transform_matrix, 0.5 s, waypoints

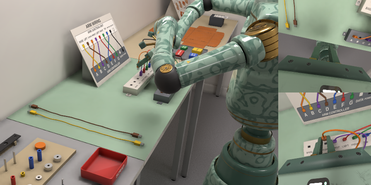R 593 -116 115, 70 0 -71, 0 -100 0, 15. L 410 140 180, -1 0 -100, 0 -100 0, 27. Base. Camera 79 1321 729, 30 -84 -45, -93 -37 7
right matrix: 0.710 0.002 0.704 0.593 0.005 -1.000 -0.001 -0.116 0.704 0.004 -0.710 0.115; gripper: 0.015
left matrix: 1.000 -0.002 -0.010 0.410 -0.002 -1.000 0.001 0.140 -0.010 -0.001 -1.000 0.180; gripper: 0.027
base: 0.000 0.000 0.000

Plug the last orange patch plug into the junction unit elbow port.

right matrix: 0.701 0.007 0.713 0.594 0.007 -1.000 0.003 -0.117 0.713 0.002 -0.701 0.087; gripper: 0.000
left matrix: 1.000 -0.002 -0.012 0.410 -0.002 -1.000 0.006 0.140 -0.012 -0.006 -1.000 0.180
